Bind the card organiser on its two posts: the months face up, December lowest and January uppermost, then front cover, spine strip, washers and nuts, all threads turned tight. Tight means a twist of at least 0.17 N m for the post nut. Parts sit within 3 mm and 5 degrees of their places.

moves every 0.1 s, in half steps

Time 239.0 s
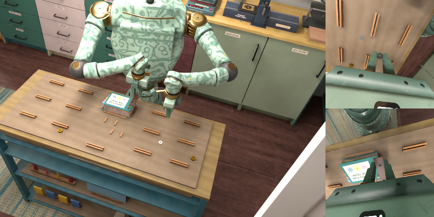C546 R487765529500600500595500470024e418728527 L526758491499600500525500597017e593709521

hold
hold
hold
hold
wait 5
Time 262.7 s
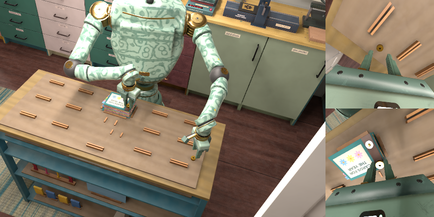C546 R477771515500600500581500442023e408731532 L560776450500600500479500598038e584714518

R499504502498598499500
R499504502500598500500
R499504502500598500500 L500502500
R499504502500596500500
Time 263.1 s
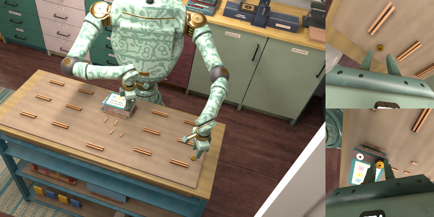C546 R477771514500600500529500404023e407725529 L560777449500600500479500598038e584714518

R499504502500596500500
R499504502500598500500
R499504502500598500500
R499506502499596502500
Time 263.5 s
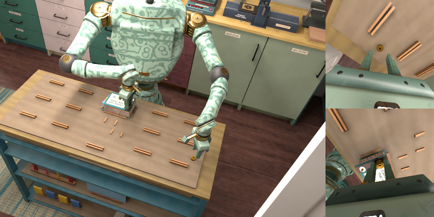C546 R477771514500600500449500414023e406720527 L560777449500600500479500598038e584714518

R499504502497596501500
R498504503498598499500
R500504504500598500500
R500504504500598500500
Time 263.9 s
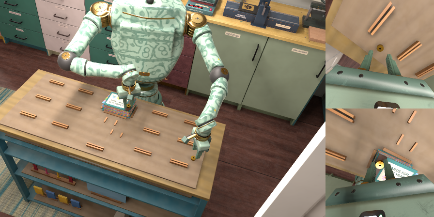C546 R477771514500600500404500472023e406714525 L560777449500600500479500598038e584714518

R501504503500596500500
R501504503500584500500
R501504503500566500500
R501504503500542500500
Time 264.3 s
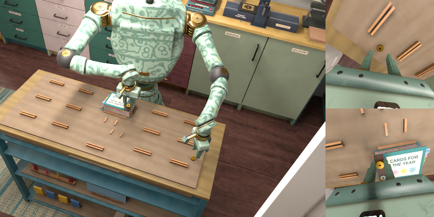C546 R477771514500600500403500526023e406710523 L560777449500600500479500598038e584714518

R501504503500518500500
hold
hold
R500502500500500500500
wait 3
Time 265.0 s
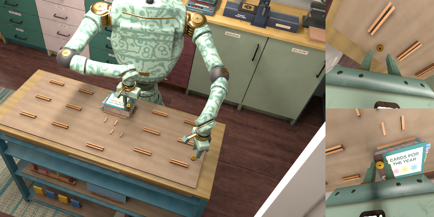C546 R477771514500600500406500534023e406710523 L560777450500600500479500598038e584714518

R500502500500500500514
hold
hold
hold
R501502503500498500500
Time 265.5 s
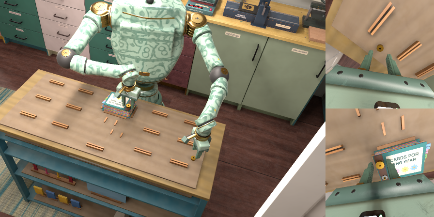C546 R477771514500600500406500534037e406710523 L560777449500600500479500598038e584714518

R501502503500480500500
R501504503500456500500
R501504503500432500500
R501502503500410500500
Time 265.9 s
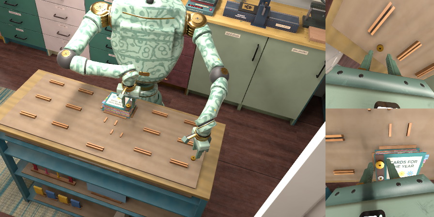C546 R477771515500600500400500504037e406711524 L560777449500600500479500598038e584714518

R499502502500398500500e499518506
R500502500500394500500
R500502500500394500500
R500502500499396502500e503516507
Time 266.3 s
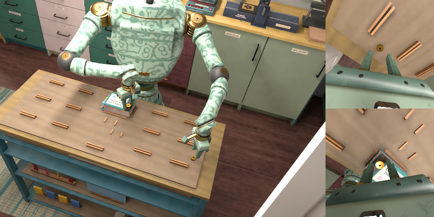C546 R477771515501600500421501439037e406715525 L560777449500600500479500598038e584715518

R499502502499396502500
R501502503502394501500
R502502501502396501500e504518505
R500502500500396500500
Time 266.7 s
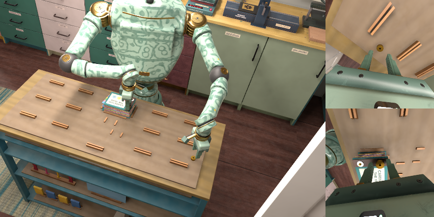C546 R477771515500600501498501400037e406719527 L560777449500600500479500598038e584714518

R499504502500394500500
R499502502500396500500
R500502500500396500500e505518508
R500502500500396500500
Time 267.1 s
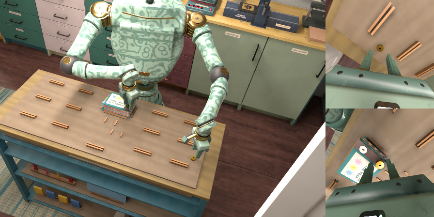C546 R477771515500600501570500429037e407724529 L560776449500600500479500598038e584714518

R499502502500396500500
R499502502500396500500e505520508
R502502501500394500500
R502504501500396500500
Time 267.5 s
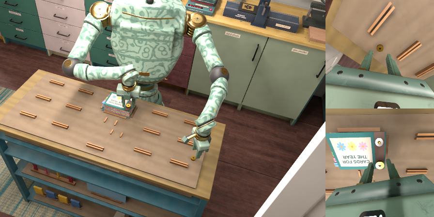C546 R477771515500600501600500501037e408728531 L560777450500600500479500598038e584715518

R500502500500394500500e507518511
R499502502500394500500
R499502502500396500500
R500504500500396500500e508522510
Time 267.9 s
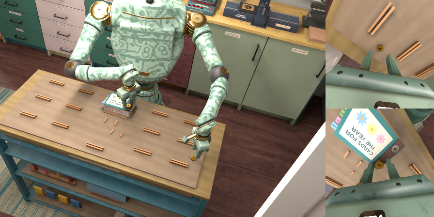C546 R477771515500600501569500573037e409733533 L560777450500600500479500598038e584714518

R502502501500396500500
R501502503500398500500e504510505
R499502502500414500500
R500502500500436500500
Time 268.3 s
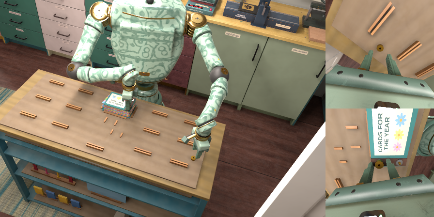C546 R477771515500600500508500600037e411737535 L560776449500600500479500598038e584714518

R500502500500464500500
R500502500500486500500
hold
hold
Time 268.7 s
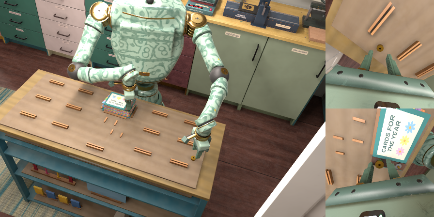C546 R477771515500600500484500599037e411737536 L560777449500600500479500598038e584715518

R497502501500502500480
R496500500
hold
R500502500500504500500
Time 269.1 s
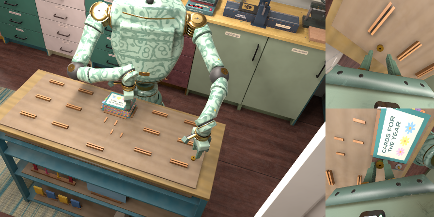C546 R476771514500600500485500599022e411737536 L560777449500600500479500598038e584715518

R501500503500522500500
R501500503500546500500
R500502500500574500500
R500502500500594500500
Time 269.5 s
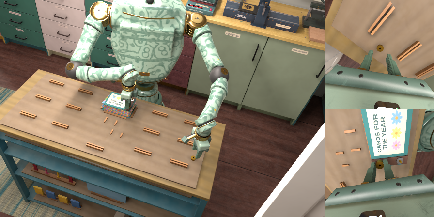C546 R477771514500600501519499598022e410734534 L560777449500600500479500598038e584715518

R499500502497604501500
R501500503497608501500e492474486
R502500501500606500500
R502502501500606500500
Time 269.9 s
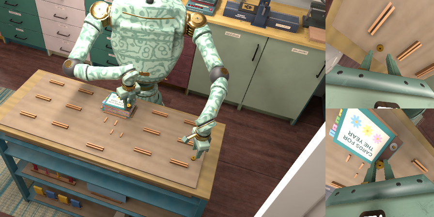C546 R477771515500600500589500546022e408729531 L560777449500600500479500598038e584714518

R500500500500606500500e494474487
R500500500500606500500
R500500500499606502500
R500500500499606502500e499476487
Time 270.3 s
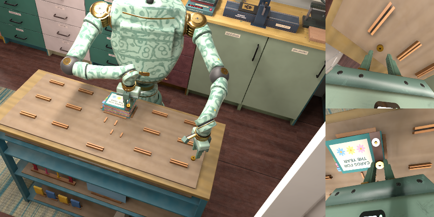C546 R477771515500600500595500467022e407724529 L560777449500600500479500598038e584714518

R500502500500608500500
R500502500500608500500
R500500500499606502500
R500500500499606502500e500476488
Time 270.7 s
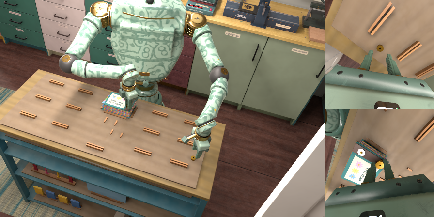C546 R477771514500600500541500409022e406719527 L560777449500600500479500598038e584715518

R500500500500606500500
R500500500500606500500
R500500500500606500500
R500500500500608500500e500478493
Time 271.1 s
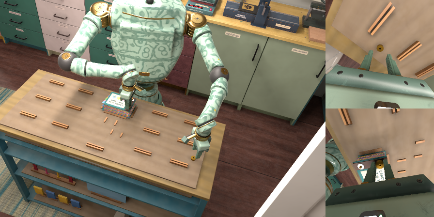C546 R477771514500600500463500407022e406715525 L560777449500600500479500598038e584715518

R500500500500608500500
R500500500498606499500
R500500500498604499500
R497500501498606499500e499480494
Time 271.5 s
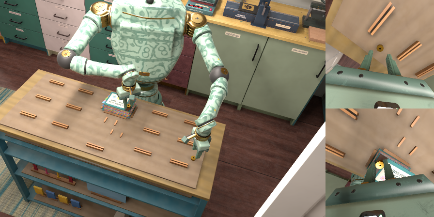C546 R477771514500600500407500463022e406711523 L560777449500600500479500598038e584714518

R497500501500606500500
R497500501500602500500
R499500502498584499500
R500500500497560501500
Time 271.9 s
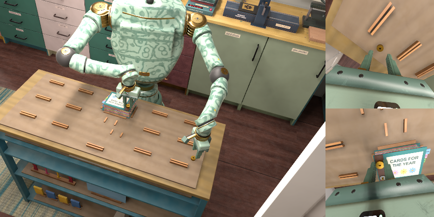C546 R477771514500600500405500531022e406707523 L560777449500600500479500598038e584715518

R500500500500532500500
R500500500500512500500
hold
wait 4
R500498500
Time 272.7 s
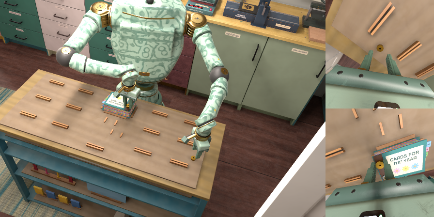C546 R477771514500600500408500540022e406706522 L560777449500600500479500598038e584715518

hold
hold
hold
R500500500499500502515
hold
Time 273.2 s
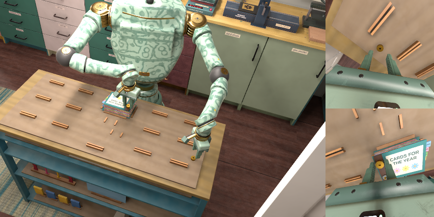C546 R477771514500600500408500540027e406706522 L560777449500600500479500598038e584715518

hold
R499502502
R499502502500488500500
R499502502500466500500e498510503
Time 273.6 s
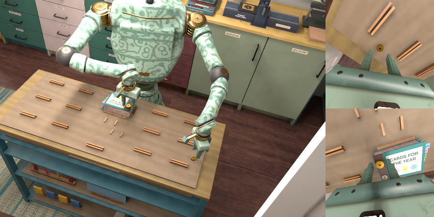C546 R477771514500600500406500533037e406706522 L560777449500600500479500598038e584715518

R499502502502438501500
R501502503502412501500
R502502501500396500500
R502502501500392500500e499520506
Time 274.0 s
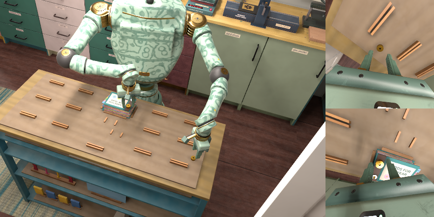C546 R477770514500600500406500466037e406709523 L560777449500600500479500598038e584715518

R502502501500392500500
R500502500502392501500
R500502500502392501500
R501502503500392500500e500520507
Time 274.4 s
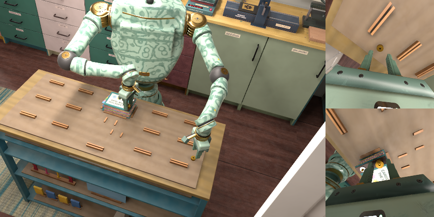C546 R477770514500600501461501408037e406713524 L560777449500600500479500598038e584715518

R501502503500392500500
R501502503500392500500
R501502503500392500500
R501502503500392500500e502520508
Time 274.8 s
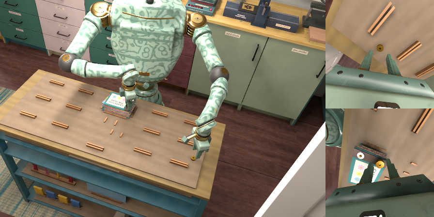C546 R477770514500600501541500409037e406718526 L560777449500600500479500598038e584715518

R499502502500390500500
R499504502499392502500
R499502502499392502500e505520508
R499502502500390500500
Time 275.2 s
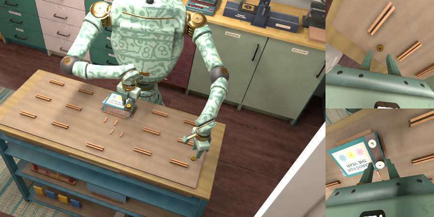C546 R477770515500600500595500470037e407723528 L560777449500600500479500598038e584714518

R499502502500392500500
R499502502500394500500
R500502500500392500500e505522510
R500502500500392500500
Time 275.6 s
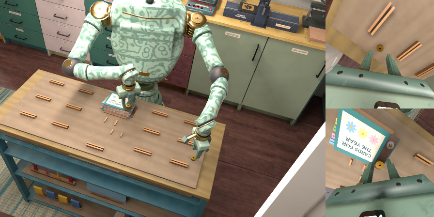C546 R477770514500600500587500549037e408728531 L560777449500600500479500598038e584714518

R499502502500392500500
R500502500500390500500e508520510
R500504500500392500500
R500502500500392500500e510522511
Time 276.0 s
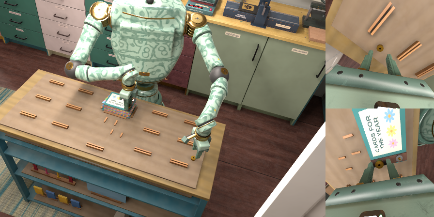C546 R477771514500600500523500597037e409733533 L560777449500600500479500598038e584715518

R498502499500404500500
R500502500500426500500
R500502500499454502500
R499502502499480502500
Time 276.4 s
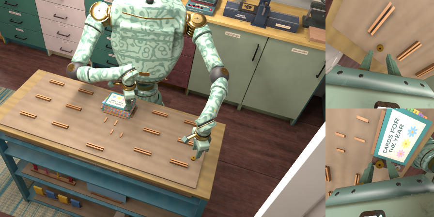C546 R477770514500600500475500597037e411737535 L560777449500600500479500598038e584715518

hold
hold
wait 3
R500504500
hold
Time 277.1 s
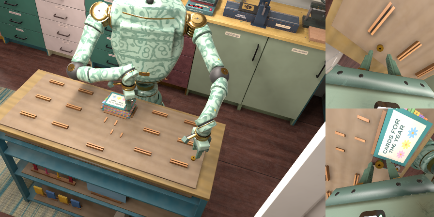C546 R476771514500600500474500597037e411737535 L560777449500600500479500598038e584715518

hold
hold
R500504500500500500480
R501506498
hold
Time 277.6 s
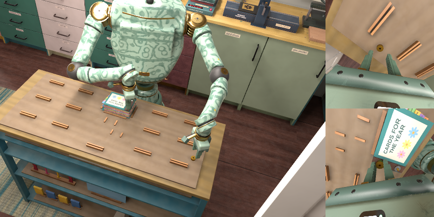C546 R476771514500600500474500597021e411737535 L560776450500600500479500598038e584715518

R502504501500504500500
R500504500500522500500e500498500
R500504500500544500500
R502504501500572500500
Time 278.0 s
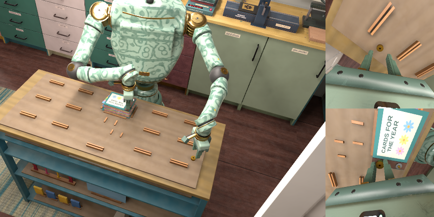C546 R476771514500600500498500600021e411736535 L560776450500600500479500598038e584714518

R502504501500592500500
R502504501498600499500e491478487
R502504501498604499500
R503504499498602499500
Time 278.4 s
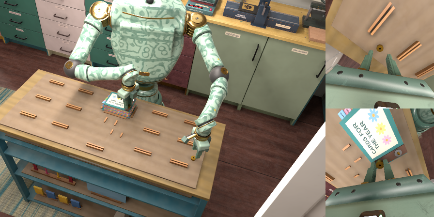C546 R477771514500600500568500574021e409731532 L560777450500600500479500598038e584714518

R501504498498602499500e493480489
R501504498498602499500
R501504498498602499500
R501504498498602499500e496478491
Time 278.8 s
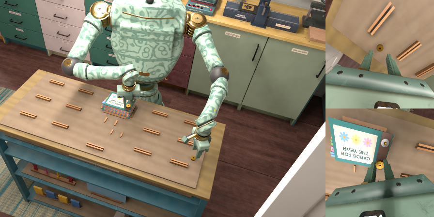C546 R477771515500600501599500515021e407727530 L560776450500600500479500598038e584715518

R501504498498602499500
R501504498497602501500
R501504498497602501500e499480490
R501504498498604499500
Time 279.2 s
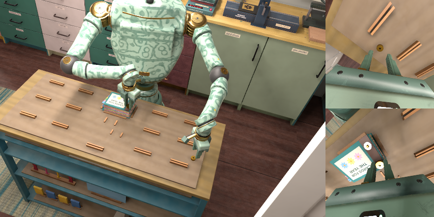C546 R477771514500600500575500434021e407722528 L560777450500600500479500598038e584714518

R499504497498604499500
R499504497498602499500
R499504497498602499500e498482492
R499502497497604501500
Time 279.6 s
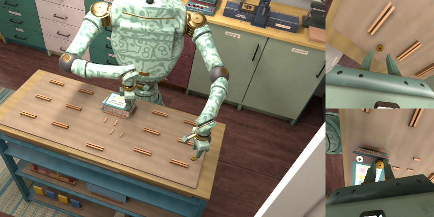C546 R477771514500600501516501401021e406718526 L560777450500600500479500598038e584715518

R499502497497602501500
R499502497497602501500e499482494
R499502497497602501500
R498502499497602501500
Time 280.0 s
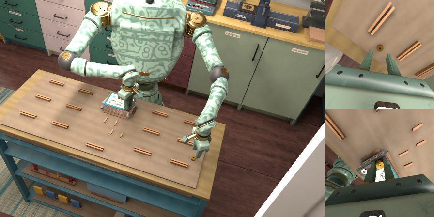C546 R477771514500600501434501425021e406714525 L560776450500600500479500598038e584714518

R498502499497602501500
R498502499497602501500
R498502499497602501500e499482494
R498502499499602502500
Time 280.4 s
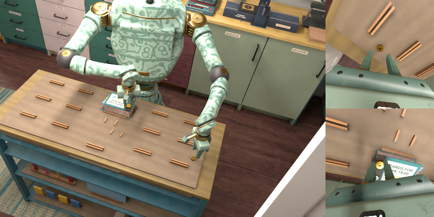C546 R477771514500600500400500493021e406710523 L560777450500600500479500598038e584715518

R498502499500598500500
R497502501500580500500
R499502502499558502500
R499502502499530502500
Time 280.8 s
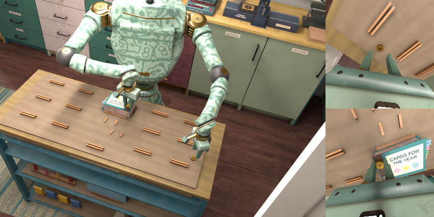C546 R477771514500600500410500545021e406707522 L560777449500600500479500598038e584715518

hold
hold
R500502500500500500516
hold
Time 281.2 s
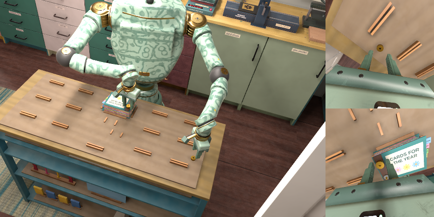C546 R477771514500600500411500546037e406706522 L560777449500600500479500598038e584715518

hold
hold
R499502502500496500500
R499502502500478500500
